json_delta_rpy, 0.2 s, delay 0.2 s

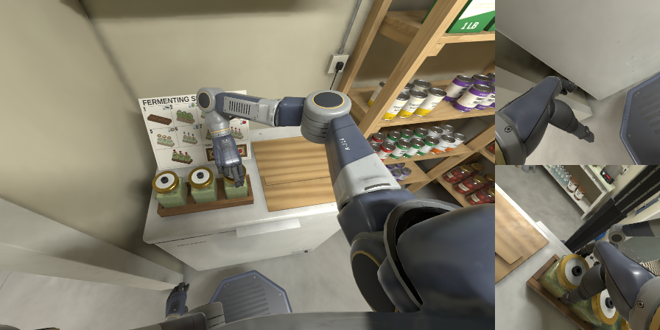R 457 -61 1002, 0 1 -100, -99 -12 0, 90, tips 15 -5 124, 23 99 126, 7 100 125, -10 40 66, -21 39 60. L 171 236 521, 0 0 -100, -100 1 0, 96, tips 15 12 123, 21 -106 124, 4 -106 125, -13 -107 122, -28 -104 102. Base. Head -14 52. Camera 106 -19 1482, 60 -15 -79, -25 -97 0

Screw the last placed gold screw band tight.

{"right": {"grip": 0.76, "thumb": {"thumb_x": 0.0, "thumb_y": 2.7, "thumb_z": -0.4}, "index": {"index_x": 0.0, "index_y": -0.7, "index_z": 0.1}, "middle": {"middle_x": -0.2, "middle_y": -5.7, "middle_z": -0.4}, "ring": {"ring_x": 0.0, "ring_y": 0.2, "ring_z": 1.3}, "little": {"little_x": 0.7, "little_y": -0.5, "little_z": 0.8}}}
